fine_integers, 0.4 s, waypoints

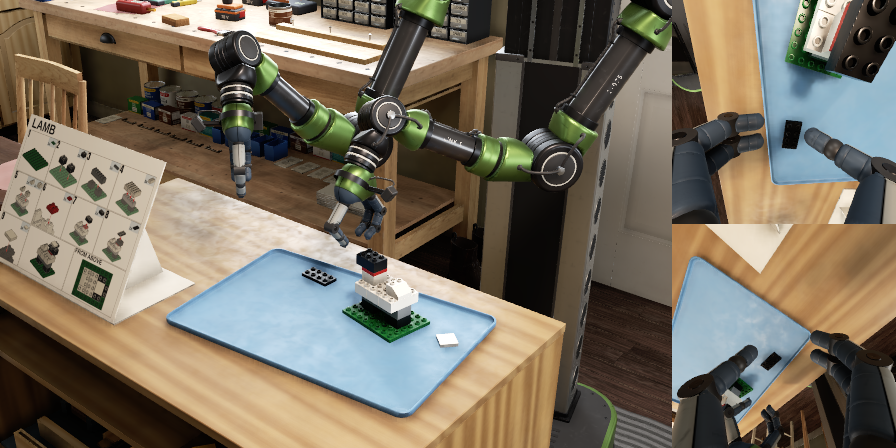R 487 -441 191, 1 0 -100, -85 -53 -1, 58, tips 0 -38 145, 12 37 146, -12 37 146. L 453 -222 95, 4 0 -100, 97 -25 4, 39, tips 0 29 130, 12 -27 131, -12 -27 131. Base. Camera 1760 396 827, -81 -40 -43, -45 90 -1
48723,-44133,19104,-27363,15259,-101,5782,0,-3810,14549,1152,3681,14634,-1151,3682,14647,45331,-22156,9549,24645,19060,451,3897,0,2876,12966,1152,-2733,13064,-1151,-2728,13082,0,0,0

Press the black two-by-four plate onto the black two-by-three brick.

48115,-48473,17481,-26261,17192,-35,5751,0,-3756,14484,1151,3717,14638,-1151,3718,14651,46092,-28537,3425,24920,18322,497,3906,0,2961,12911,1151,-2724,13073,-1151,-2719,13091,-7,-23,-7
